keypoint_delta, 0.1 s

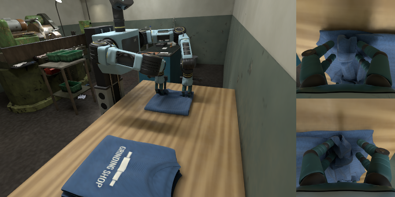R 65 494 1037, 7 98 20, 34 -21 92, 50, tips 18 -33 131, 19 33 131, -19 34 131, -19 -33 131. L 239 494 975, 7 98 20, -34 21 -92, 50, tips 18 33 131, 19 -33 131, -19 -33 131, -19 33 131. Base. Camera 536, -3 47 88, 100 6 0

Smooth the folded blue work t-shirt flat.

R504500510499501501502496508t500499500i500500500m500500500r500499500 L503500509500502501503497509t500500500i500500501m500499500r500500500 B500500500
